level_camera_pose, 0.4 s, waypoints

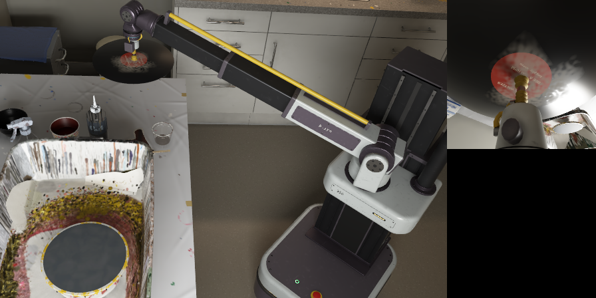R -239 1007 1485, 0 100 0, 94 0 -33, 0. Camera 1249, 7 70 72, 100 -10 0
R440752621500600500594500467000

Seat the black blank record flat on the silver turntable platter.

R439740597500600500597500476000
